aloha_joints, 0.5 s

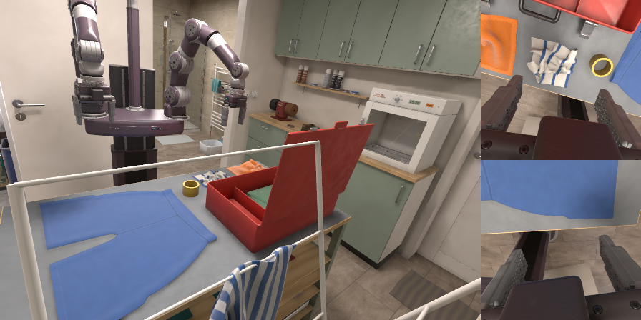R joints -6 -1 6 125 0 52 -12, 327 -159 1194, -2 -1 -100, 30 -95 0, 94. L joints 34 5 12 109 0 54 -16, 335 379 1192, 0 -1 -100, 31 -95 1, 94. Torso joints 826. Base. Camera 1310 -115 1462, -80 46 -38, 45 88 13
[0.596, 0.096, 0.209, 1.899, 0.005, 0.943, -0.279, 1.00, -0.098, -0.022, 0.109, 2.178, -0.006, 0.901, -0.203, 1.00, 0.826, 0.000, 0.000, 0.000]

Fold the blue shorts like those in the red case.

[0.608, 0.105, 0.209, 1.891, 0.008, 0.943, -0.292, 1.00, -0.115, -0.021, 0.108, 2.176, -0.009, 0.904, -0.185, 1.00, 0.826, 0.058, -0.118, 0.142]
